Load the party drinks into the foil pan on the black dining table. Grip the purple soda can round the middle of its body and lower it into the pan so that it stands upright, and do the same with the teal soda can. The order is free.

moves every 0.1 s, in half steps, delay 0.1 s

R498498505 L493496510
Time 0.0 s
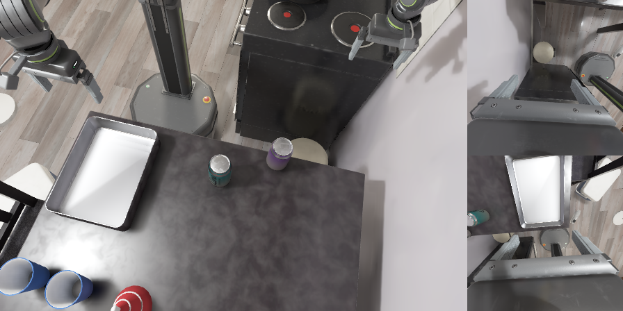C566 R419648350500600500403500523110e392621413 L603664393500600500403500522110e564589453

L489498504497502501500
L479504497493504501500
L465516485486508502500
L448526470478512506500
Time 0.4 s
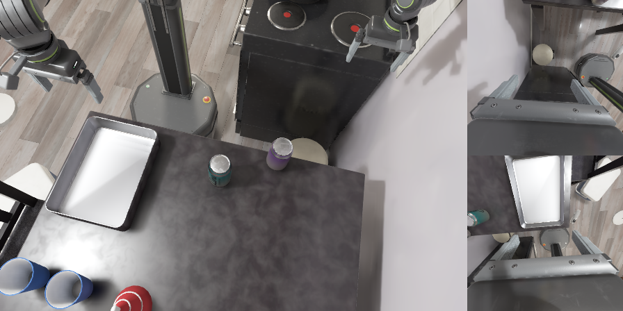C566 R419648350500600500403500523110e392620413 L601665391499600497403500525110e564589453

L435534458473514508500
L429536453472516509500
L426538450471518511500
L428538451468518512500
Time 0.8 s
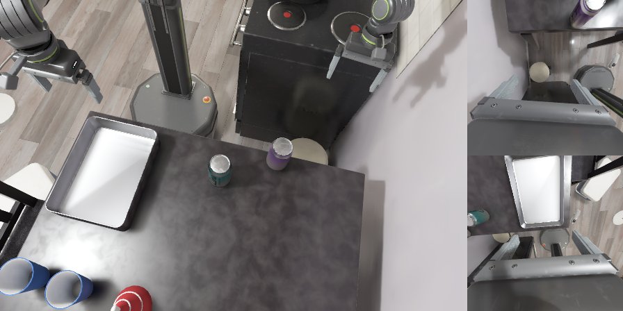C566 R419648350500600500403500523110e392620413 L586675378490596476407500537110e565594456

L428538451468518514500
L428538451470518513500
L426538450472518514500
L428536451473516516500
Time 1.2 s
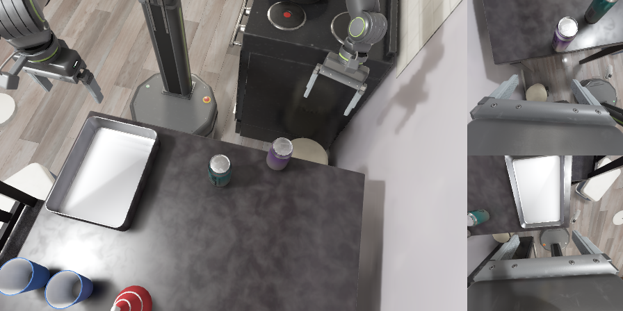C566 R419648350500600500403500523110e392620413 L570684366476587457413500550110e565613458

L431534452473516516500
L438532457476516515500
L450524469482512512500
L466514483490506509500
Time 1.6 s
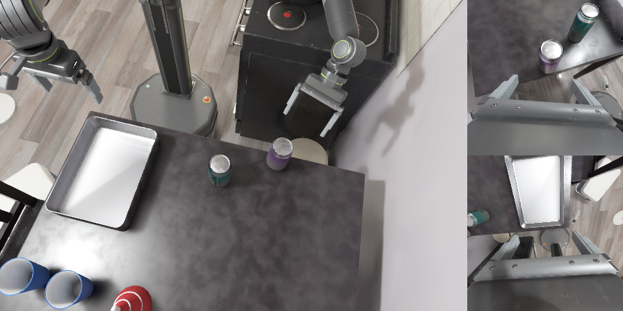C566 R419648350500600500403500523110e392620413 L558691357462576447419500559110e561627455

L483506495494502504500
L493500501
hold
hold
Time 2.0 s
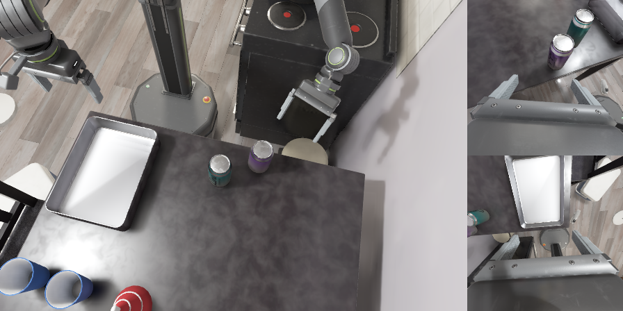C566 R419648350500600500403500523110e392621413 L555693355459573445420500560110e559633454

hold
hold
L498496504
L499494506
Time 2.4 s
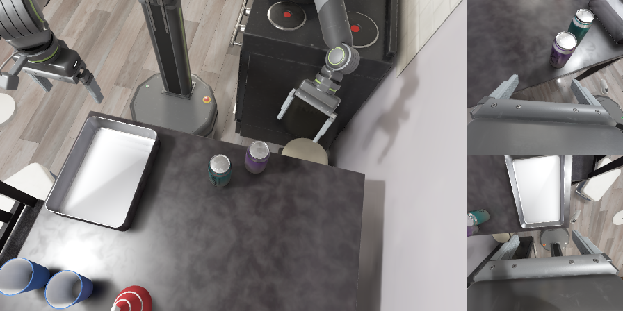C566 R419648350500600500403500523110e392620413 L555693355459573445420500560110e559633454

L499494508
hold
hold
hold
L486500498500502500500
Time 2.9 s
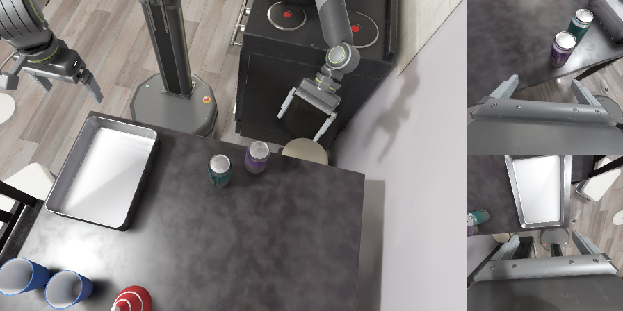C566 R419648350500600500403500523110e392620413 L555693355459573445420500560110e559632455

L469504491500506500500
L445510480500510500500
L425518471500514500500
L416528463500516500500
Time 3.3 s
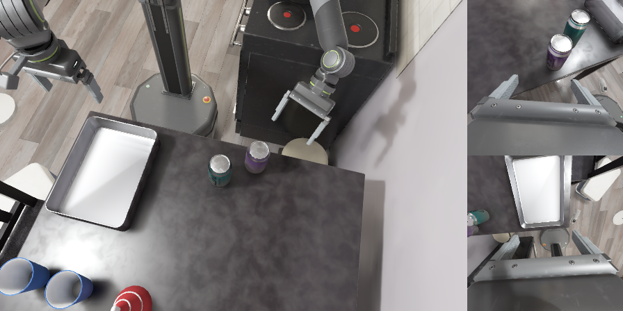C566 R419648350500600500403500523110e392620413 L549694353457573447423500563110e557636452

L417536461500514500500
L433542464500508500500
L451544467498502499482
L467540475
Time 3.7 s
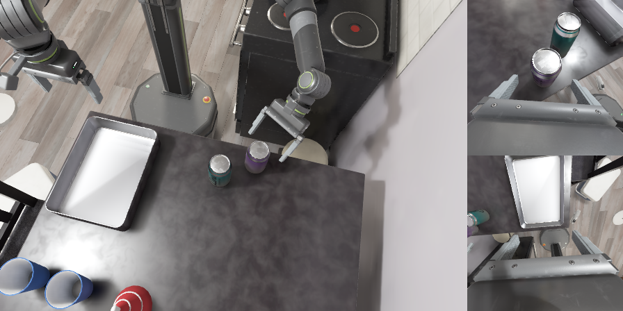C566 R419648349500600500403500523110e392620413 L532702343452573452429500571110e547649442

L476532481501500498460
L483522488501500498460
L489512495500500500470
L496504500
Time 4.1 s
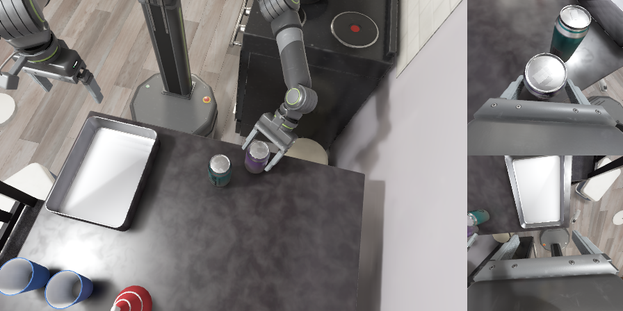C566 R419648350500600500403500523110e393621413 L526711338452573452429500571069e539655436

hold
hold
L498498504500500500493
hold
L498488504
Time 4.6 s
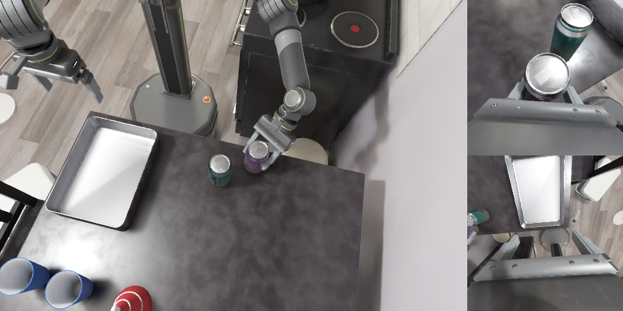C566 R419648350500600500403500523110e393620413 L526711338452573452429500571065e538655435

L498474504
L497444501
L498422504
L499400506
